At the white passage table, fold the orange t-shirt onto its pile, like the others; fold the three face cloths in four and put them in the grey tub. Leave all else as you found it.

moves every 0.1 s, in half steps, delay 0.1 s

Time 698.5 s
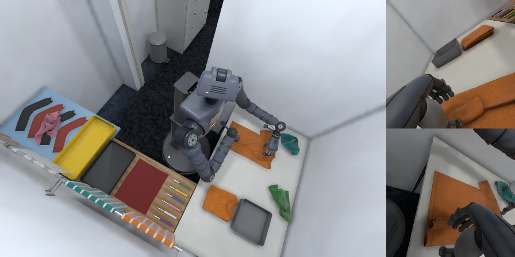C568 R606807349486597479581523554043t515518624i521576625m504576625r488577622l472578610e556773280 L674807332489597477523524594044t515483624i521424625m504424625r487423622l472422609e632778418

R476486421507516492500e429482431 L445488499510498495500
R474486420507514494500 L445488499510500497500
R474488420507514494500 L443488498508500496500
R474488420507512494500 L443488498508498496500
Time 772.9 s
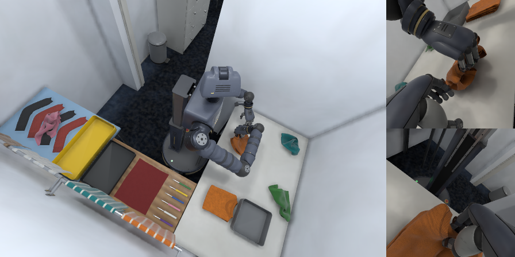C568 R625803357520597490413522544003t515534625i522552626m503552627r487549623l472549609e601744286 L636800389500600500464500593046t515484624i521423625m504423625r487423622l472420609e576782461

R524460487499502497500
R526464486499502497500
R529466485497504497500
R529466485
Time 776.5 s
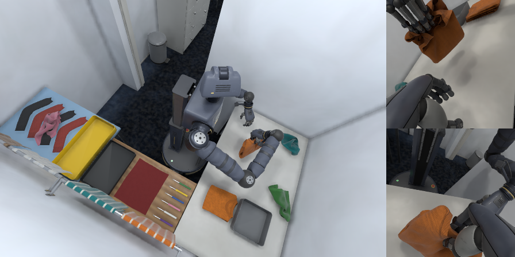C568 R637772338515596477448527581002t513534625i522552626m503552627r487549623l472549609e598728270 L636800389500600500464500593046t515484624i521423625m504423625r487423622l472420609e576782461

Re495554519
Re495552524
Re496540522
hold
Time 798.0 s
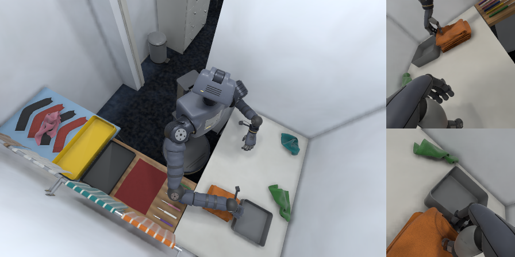C568 R603802234489599505591512460017t515533624i521564625m504565625r487559622l473561609e507754254 L632800342500600500511500599046t515484624i521423625m504423625r487423622l472420609e612782434

R480466527495496490500t500485500i500512500m500512500l499516500
R482470525497498490500i500509500r500511499l500511500
R485476522498498493500e474490497
R489482517500498496500l501501500
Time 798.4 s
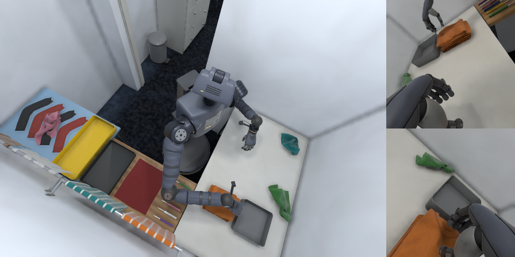C568 R599794239498600501592502462043t515518624i521576626m504576625r487575622l472579609e498753253 L632800342500600500511500599046t515484624i521423625m504423625r487423622l472420609e612782434

R492488510499500497500
R496494505
hold
hold
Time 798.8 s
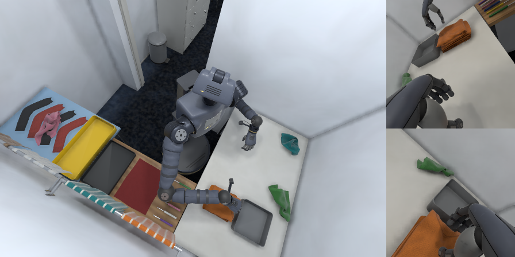C568 R598792241500600500592500462045t515517624i521577626m504577625r487578621l473580609e495752253 L632800342500600500511500599046t515484624i521423625m504423625r487423622l472420609e612782434

hold
hold
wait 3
B503500508
B509500522
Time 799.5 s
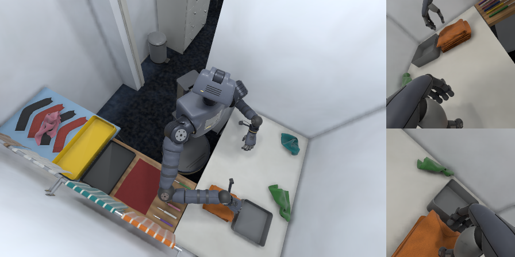C568 R598791241500600500593500462045t515517624i521577626m504577625r487578621l473580609e495752253 L632800342500600500511500599046t515484624i521423625m504423625r487423622l472420609e612782434

B516501539
R506504500 L504502500 B521501552
R508502501 B525501561
R504500501500498500500 B527502565
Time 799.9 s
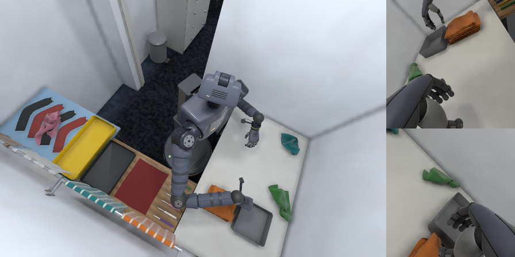C568 R620792245500600500597500474045t515517624i521577626m504577625r487578621l473580609e513752245 L640800349500600500498500600046t515484624i521423625m504423625r487423622l472420609e609782437

L501500503 B528502567
B526502562
B522501554
B517501542
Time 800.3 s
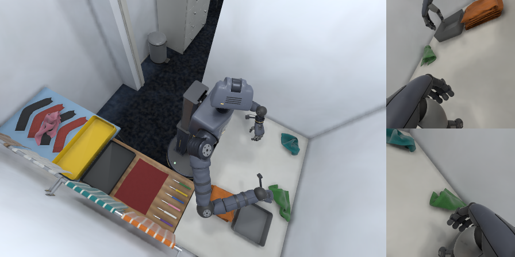C568 R653792256500600500600500495045t515517624i521577626m504577625r487578621l473580609e548752234 L652800362500600500478500598046t515484624i521423625m504423625r487423622l472420609e603782442

R496498500 L496498500 B512501528
B505500513
R494498498500502500500 L497498497
R494498498
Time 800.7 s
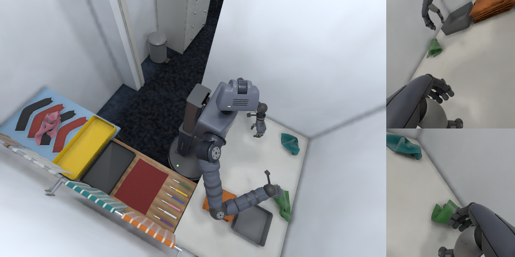C568 R664792261500600500600500502045t515517624i521577626m504577625r487578621l473580609e565752232 L655800367500600500471500596046t515484624i521423625m504423625r487423622l472420609e600782444

hold
hold
hold
hold
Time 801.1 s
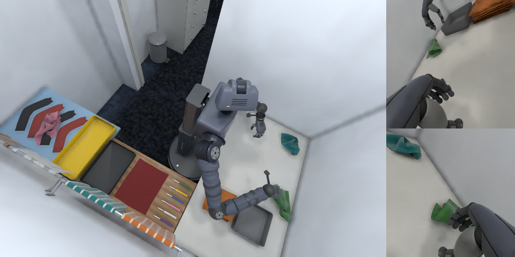C568 R663792261500600500600500501045t515517624i521577626m504577625r487578621l473580609e564752232 L655800367500600500471500596046t515484624i521423625m504423625r487423622l472420609e600782443

hold
B500500499
B500500491
B500500475
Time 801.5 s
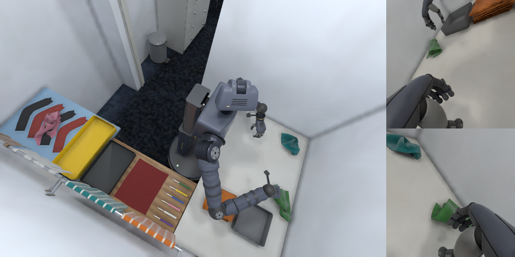C568 R663792261500600500600500501045t515517624i521577626m504577625r487578621l473580609e564752232 L655800366500600500472500596046t515484624i521423625m504423625r487423622l472420609e600782443

R499500497 B500500457
B500500445
R495500496 L498500495 B500500440
L499500497 B500500443
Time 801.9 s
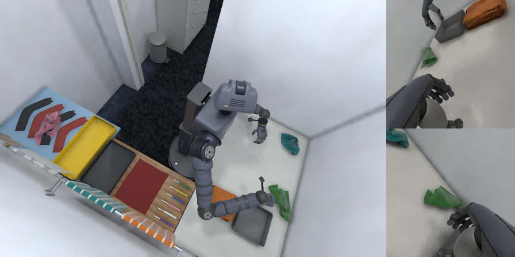C568 R648792247500600500599500487045t515517624i521577626m504577625r487578621l473580609e549752231 L655800353500600500485500599046t515484624i521423625m504423625r487423622l472420609e610782438

B500500453
B500500470
R503500503 L501500503 B500500488
R505500504 L501500503
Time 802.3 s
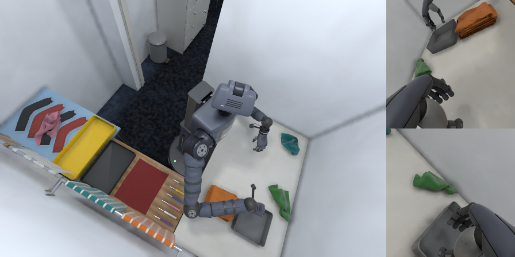C568 R633792236500600500597500475045t515517624i521577626m504577625r487578621l473580609e530752233 L653800340500600500497500600046t515484624i521423625m504423625r487423622l472420609e621782429

L501500503
hold
hold
hold
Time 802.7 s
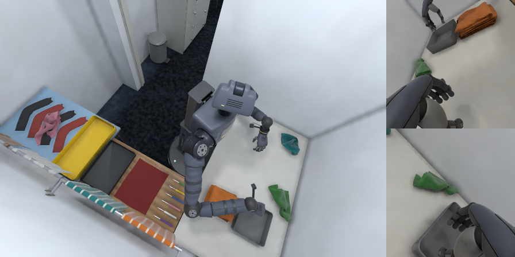C568 R634792236500600500597500475045t515517624i521577626m504577625r487578621l473580609e531752234 L653800341500600500497500600046t515484624i521423625m504423625r487423622l472420609e621782429

L508500490500496500500t500494500i500504500m500505500r500505500l500504500
L517500478500490500500
L526500465500484500500i500505500m500505500r500505500l500504500
L533500452500480500500t500497500i500501500m500501500l500503500
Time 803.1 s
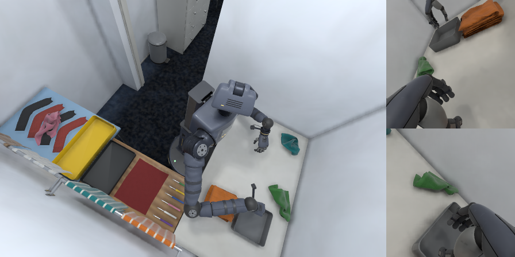C568 R634792237500600500597500475045t515517624i521577626m504577625r487578621l473580609e531752234 L656800337500600500492500600037t515479624i521427625m504427625r487427622l472424609e622783426

L540500442500476500500t501486497i500506499m500503499
L545500436500472500500t500496499i500502500m500501500e518524421
L546500432500468500500t500489497i500507499m500504499e512522415
L546500432500468500500t499507502i500498501m500500501e512516417
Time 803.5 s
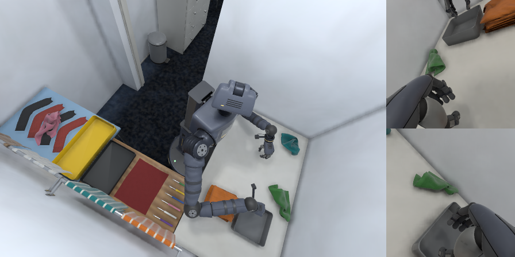C568 R634792236500600500597500475045t515517624i521577626m504577625r487578621l473580609e531752234 L665800324499600500473500596025t516470623i521431625m504429625r487429622l472426609e627788412

L546502434499468497500
L545502436499466497500
L543502437500466500500i500499500e515500431
L539502440500466500500e529492445
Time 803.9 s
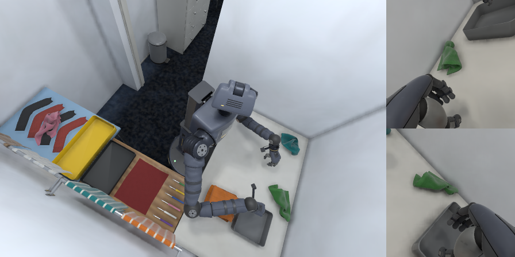C568 R634792236500600500597500475045t515517624i521577626m504577625r487578621l473580609e531752234 L675801310499600500449500586032t515476625i521429626m504430626r487429622l472426609e629790394

L536502443499468497500e531490452
L533502444499468497500e533486457
L533504444498468499500e543478458
L537506441498470499500e546474457
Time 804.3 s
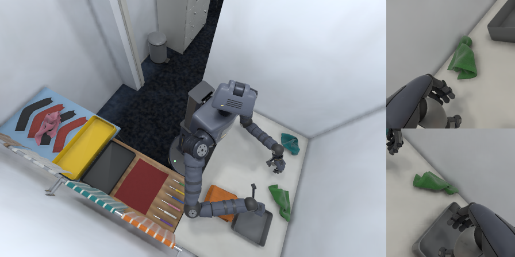C568 R634792236500600500597500475045t515517624i521577626m504577625r487578621l473580609e531752234 L683801297500600500429500571032t515477625i521429625m504430626r487429622l472426609e636788382

L536512437499470497500e543470452
L536518432499470497500e541466447
L536524432499470497500e536464443
L535528434499470497500e531462439
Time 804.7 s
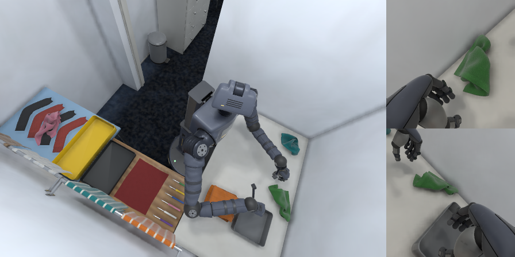C568 R634792236500600500597500475045t515517624i521577626m504577625r487578621l473580609e531752234 L692805282501600500415501552032t515477625i521429625m504430626r487429622l472426609e646781371

L528530442499472497500e519466443
L521528454496474499500e502474448
L512522468498480499500
L505516481499486497500
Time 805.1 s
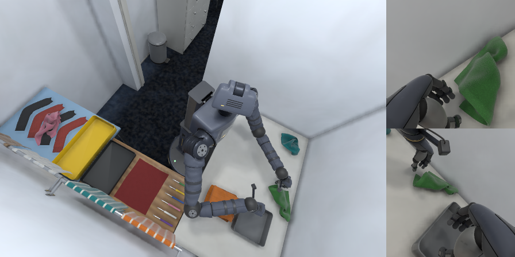C568 R634792236500600500597500475045t515517624i521577626m504577625r487578621l473580609e531752234 L698811270502600499406502534032t515477625i521429625m504430626r487429622l472426609e650774358

hold
L501502498
hold
hold
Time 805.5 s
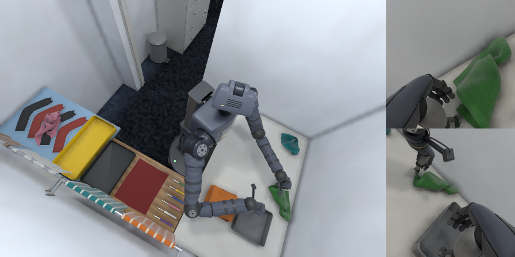C568 R634792236500600500597500475045t515517624i521577626m504577625r487578621l473580609e531752234 L698813269503600499404503529032t515477625i521429625m504430626r487429622l472426609e649772354

L500502500
L500508500
L500514500
L499518502
L498522499
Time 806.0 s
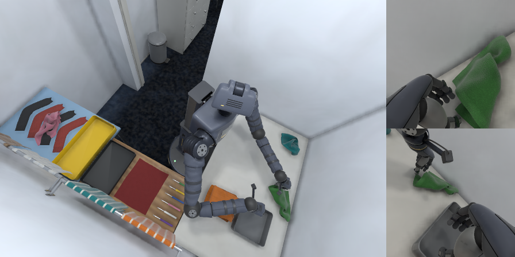C568 R634792236500600500597500475045t515517624i521577626m504577625r487578621l473580609e531752234 L698815269503600499405503530032t515477625i521429625m504430626r487429622l472426609e649773354

L498524499
L500526500
L500526500
L497524501
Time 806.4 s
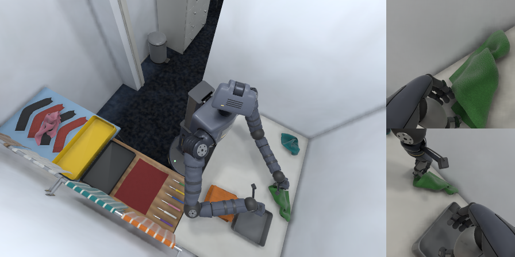C568 R634792236500600500597500475045t515517624i521577626m504577625r487578621l473580609e531752234 L698820268503600499405503530032t515477625i521429625m504430626r487429622l472426609e648773354

L498520499
L500514500
L500508500
L500506500
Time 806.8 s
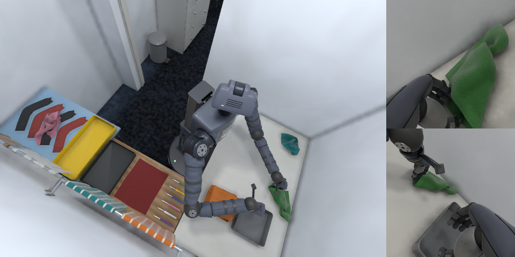C568 R634792236500600500597500475045t515517624i521577626m504577625r487578621l473580609e531752234 L698824268503600499405503530032t515477625i521429625m504430626r487429622l472426609e647774353

hold
Lt501501499
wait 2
Lt501497500i500504500m500505500r500505500l500504500
Li500505500m500506500l500505500
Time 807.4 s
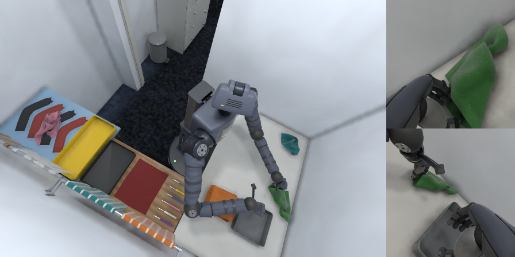C568 R634792236500600500597500475045t515517624i521577626m504577625r487578621l473580609e531752234 L698824268503600499405503530033t514478624i521429625m504430626r487429622l472426609e647774353

Li500505500m500506500r500505500l500505500
Lt501496501i500505500m500506500r500505500l500505500
Li500505500m500506500r500505500l500506500
Lt501495500i500505500m500506500r500506500l500506500
